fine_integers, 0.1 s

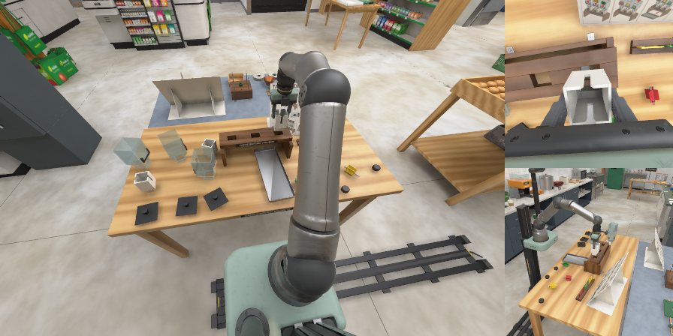R 663 -106 249, 0 0 -100, -6 -100 0, 58. Base. Camera 6 138 741, 59 -10 -80, -16 -99 0
66329,-10594,24942,-31386,1011,-41,5754,0,0,0

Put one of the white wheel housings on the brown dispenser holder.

66988,-11038,24255,-31397,155,-7,4754,3,0,0
